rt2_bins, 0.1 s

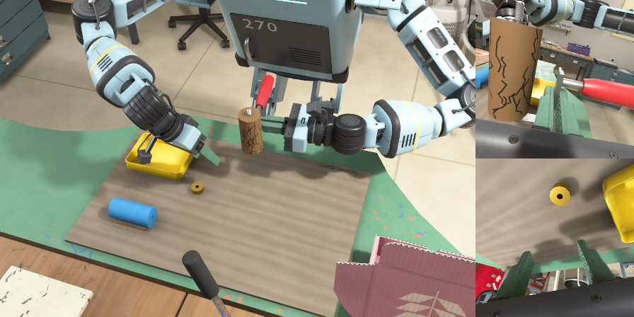R 507 -54 102, -31 40 -87, -37 -89 -27, 61. L 418 44 154, 10 -99 0, -99 -10 2, 5. Base. Camera 1274 377 991, -63 -29 -72, -35 93 -7

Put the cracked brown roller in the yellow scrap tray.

0 125 129 133 135 137 120 114 128 128 128 128 128 128 255 128 128 128
